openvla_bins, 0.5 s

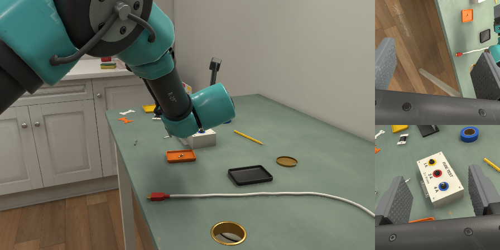R 48 -58 850, -4 -10 99, 100 -2 4, 70. L -436 -192 668, 50 53 68, 86 -39 -32, 94. Camera 394, -1 -94 -35

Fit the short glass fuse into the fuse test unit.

128 128 127 128 128 128 191 128 128 128 128 128 128 255
